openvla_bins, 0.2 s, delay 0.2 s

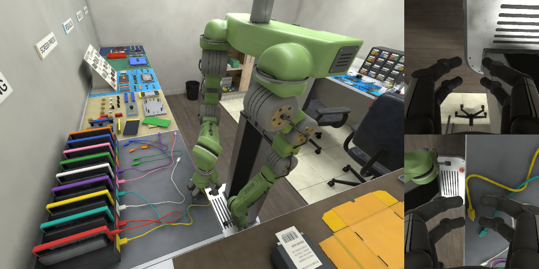R 9 235 737, -3 74 67, -91 26 -33, 21, tips 18 -19 131, 18 18 131, -18 18 131, -18 -18 131. L 217 513 1024, 21 70 68, -35 -60 72, 30, tips 18 23 147, 18 -23 147, -18 -23 147, -18 23 147. Base. Camera 1495, 4 -78 -63

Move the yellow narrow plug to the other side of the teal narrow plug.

128 132 132 129 128 127 42 128 128 128 128 128 128 128 128 128 128 128 128 128 128 128 128 128 128 61 128 128 128 128 128 128 128 128 128 128 128 128 128 128 128
